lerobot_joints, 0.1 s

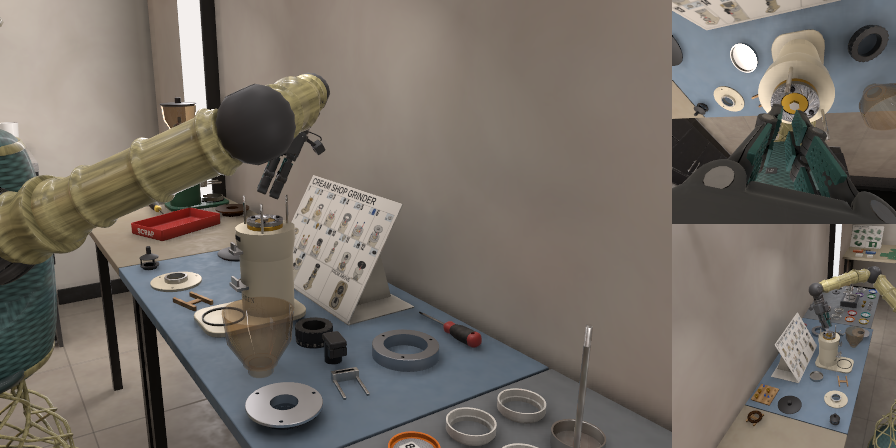R joints 127 51 65 103 -42 -94 -98, 631 -224 305, -35 23 -91, -55 -83 0, 16. Torso joints 508. Base. Camera -122 -1368 594, 61 74 -27, 77 -64 -1
{"j1.pos": 127.4, "j2.pos": 51.0, "j3.pos": 65.1, "j4.pos": 103.1, "j5.pos": -42.5, "j6.pos": -94.3, "j7.pos": -98.2, "grip.pos": 14, "t1.pos": 507.6, "forward.pos": 0.0, "left.pos": 0.0, "turn_left.pos": 0.0}

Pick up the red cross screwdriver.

{"j1.pos": 128.3, "j2.pos": 50.6, "j3.pos": 65.4, "j4.pos": 102.3, "j5.pos": -41.6, "j6.pos": -95.3, "j7.pos": -98.1, "grip.pos": 14, "t1.pos": 507.5, "forward.pos": 0.0, "left.pos": 0.0, "turn_left.pos": 0.0}
